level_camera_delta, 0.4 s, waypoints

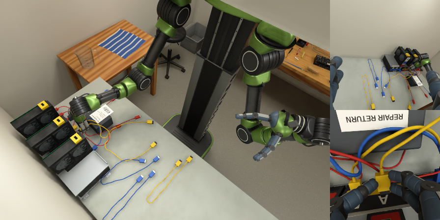R -380 992 523, 0 99 -14, 75 -9 -65, 15, tips 0 -19 143, 12 13 145, -12 14 146. L 330 589 300, -91 30 -29, -39 -34 86, 126, tips 0 75 145, 12 -74 147, -12 -74 147. Base. Camera 1934, 6 83 55, 100 -7 0

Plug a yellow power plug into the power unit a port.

R495528499501500500485t500531483i500477489m500474487 L501500501
